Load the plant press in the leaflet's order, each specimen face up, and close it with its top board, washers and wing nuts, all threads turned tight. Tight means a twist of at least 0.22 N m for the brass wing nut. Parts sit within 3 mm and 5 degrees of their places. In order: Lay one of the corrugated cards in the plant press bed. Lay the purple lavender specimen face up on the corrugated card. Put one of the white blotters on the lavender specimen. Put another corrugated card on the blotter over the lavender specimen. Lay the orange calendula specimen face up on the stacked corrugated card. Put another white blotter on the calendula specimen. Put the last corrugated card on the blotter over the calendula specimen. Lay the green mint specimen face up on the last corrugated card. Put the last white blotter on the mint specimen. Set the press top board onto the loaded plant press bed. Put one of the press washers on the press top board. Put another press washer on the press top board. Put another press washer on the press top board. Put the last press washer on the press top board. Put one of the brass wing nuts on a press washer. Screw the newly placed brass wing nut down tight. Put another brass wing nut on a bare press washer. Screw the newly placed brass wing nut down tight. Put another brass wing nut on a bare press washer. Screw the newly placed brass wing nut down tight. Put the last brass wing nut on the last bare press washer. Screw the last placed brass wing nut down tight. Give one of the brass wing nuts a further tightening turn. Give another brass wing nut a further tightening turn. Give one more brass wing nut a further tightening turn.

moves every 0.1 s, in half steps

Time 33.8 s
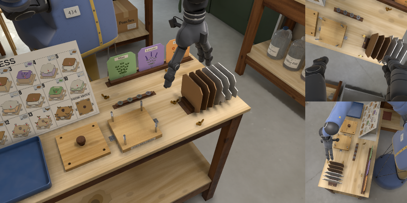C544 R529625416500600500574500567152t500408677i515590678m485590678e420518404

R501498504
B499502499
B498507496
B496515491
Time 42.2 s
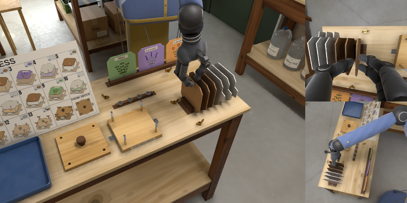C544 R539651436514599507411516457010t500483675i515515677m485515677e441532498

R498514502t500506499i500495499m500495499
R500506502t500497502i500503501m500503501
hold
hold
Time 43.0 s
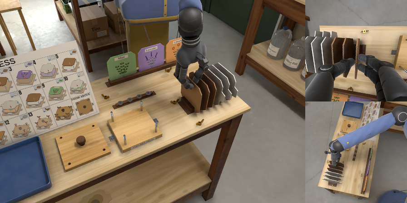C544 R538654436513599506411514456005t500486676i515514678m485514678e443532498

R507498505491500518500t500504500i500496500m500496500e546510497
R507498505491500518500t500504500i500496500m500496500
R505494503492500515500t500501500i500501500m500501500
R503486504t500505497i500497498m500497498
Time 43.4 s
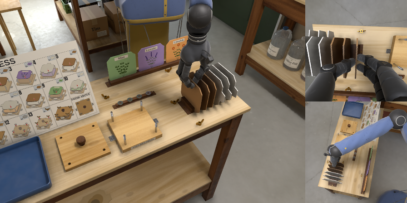C544 R539653436502600500410502456001t500488677i515512678m485512678e451532499

R501478504497500505500t500511494i500493496m500492496
R498462502498504500500t500514493i500489495m500489495
R498448500500508498500t500512494i500490496
R491442497503518495500
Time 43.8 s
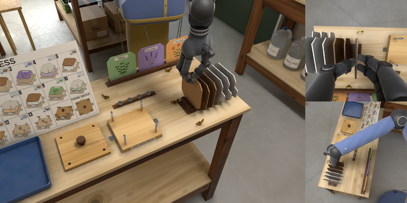C544 R539647436501600499409500458000t500490675i515511677m485511677e451528501

R483446495505530491500t500512495
R468452489504540485500
R453460483503548483500
R436466478503550481500
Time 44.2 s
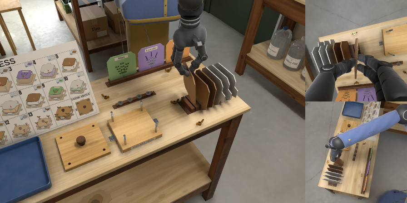C544 R532637434510600500402510484000t500490676i515511677m485511677e437528501

R425470472501552480500
R414474469499550480500
R410480468499550480500
R408486466497552480500
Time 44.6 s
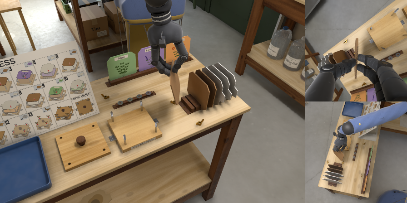C544 R515632427523597494405524520000t500490676i515511677m485511677e409534502

R405492465495552481500e378540520
R408498466491550483500
R410504468489550483500
R416512471489552483500
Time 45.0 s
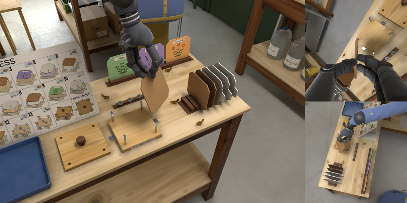C544 R496632419531593479422537551000t500490676i515511677m485511677e385542508

R423520474489552483500
R442524481488550486500
R457532487486548488500e452534514
R474540492487542492500
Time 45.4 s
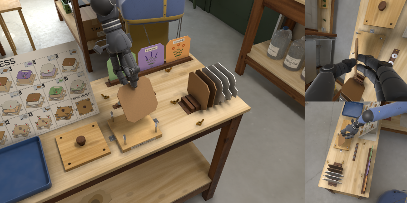C544 R482637414529587460450549571000t500490676i515511677m485511677e370551512

R485548496489532494500
R494554499491520497500
R498554500
R502540502498502500500
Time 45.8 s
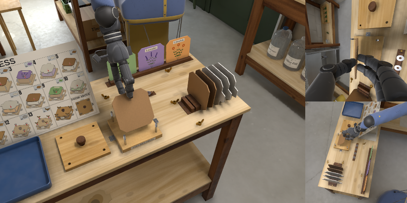C544 R479647412524584451463554575000t500490676i515511677m485511677e368557511

R502526502
hold
R503500504
hold
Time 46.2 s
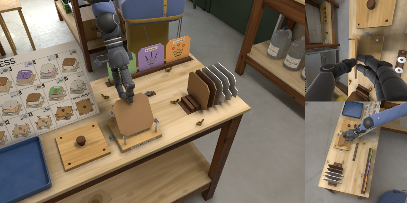C544 R479652412524584451463555575000t500490676i515511677m485511677e368558510

hold
hold
R501502496
R504506489
R507510483502500500500e513506490
